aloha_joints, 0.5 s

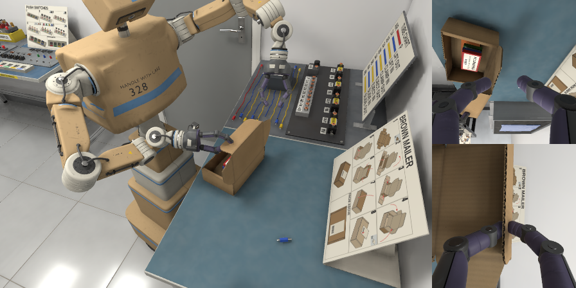R joints 68 34 -107 119 48 -45 51, 503 -54 1036, 86 51 -8, 10 0 100, 0, tips 0 -3 143, 0 10 146. L joints 119 27 -115 70 -54 38 -10, 538 176 1070, 19 -46 -87, 92 38 -1, 31, tips 0 24 146, 0 -23 147. Torso joints 492. Base. Camera 896 -560 1643, -48 54 -69, 79 60 -8
[2.083, 0.467, -2.011, 1.229, -0.949, 0.658, -0.180, 0.25, 0.000, 0.024, 0.146, 0.000, -0.023, 0.147, 1.178, 0.592, -1.869, 2.071, 0.830, -0.789, 0.890, 0.00, 0.000, -0.003, 0.143, 0.000, 0.010, 0.146, 0.492, 0.000, 0.000, 0.000]

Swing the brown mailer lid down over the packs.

[2.083, 0.467, -2.011, 1.229, -0.950, 0.659, -0.180, 0.25, 0.000, 0.024, 0.146, 0.000, -0.024, 0.147, 1.205, 0.604, -1.859, 2.091, 0.759, -0.828, 0.956, 0.00, 0.000, 0.005, 0.139, 0.000, -0.006, 0.138, 0.492, 0.000, 0.000, 0.000]
